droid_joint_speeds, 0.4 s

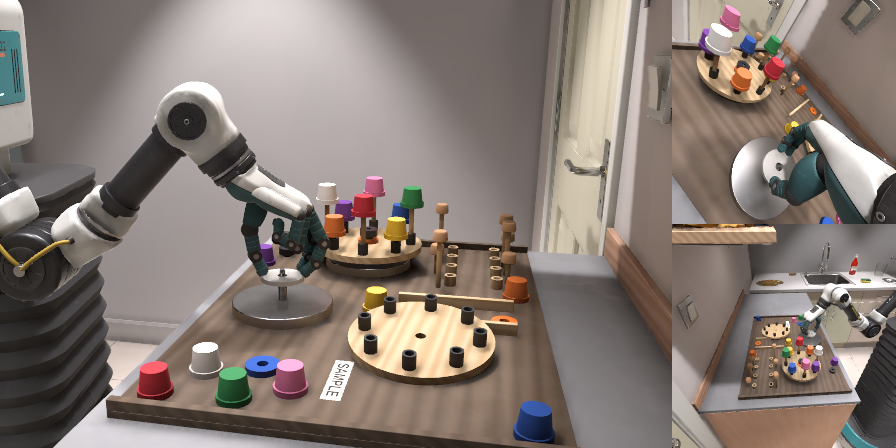R joints 26 1 113 7 -101 -6, 514 -215 70, 0 0 -100, 99 17 0, 38, tips 15 22 124, 23 73 125, 7 76 125, -10 43 57, -22 41 52. Torso joints 365. Base. Camera 606 -1037 350, -3 96 -26, 100 3 0

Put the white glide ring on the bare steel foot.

[-0.06, 0.00, -0.03, 0.00, 0.09, -0.01, 0.76, 0.000, 0.000, 0.000, 0.000, 0.000, 0.000, 0.000, 0.000, 0.000, 0.000, 0.000, 0.000, 0.000, 0.000, 0.000, 0.000, 0.000, 0.000, 0.000]
